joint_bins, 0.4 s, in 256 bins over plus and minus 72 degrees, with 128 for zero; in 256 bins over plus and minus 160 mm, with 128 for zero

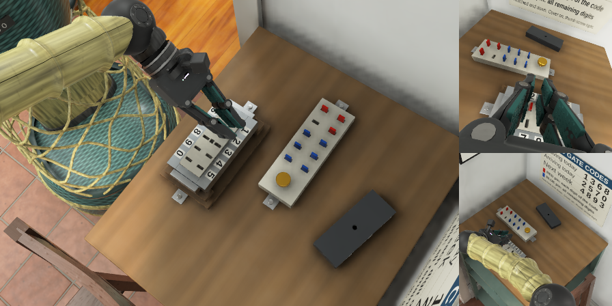R joints 117 7 67 122 53 72 114, 628 209 99, 72 18 -67, 24 -97 0, 14. Torso joints 593. Camera 954 64 858, -34 14 -93, 62 77 -11

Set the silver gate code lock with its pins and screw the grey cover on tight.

126 118 131 112 134 126 121 32 128
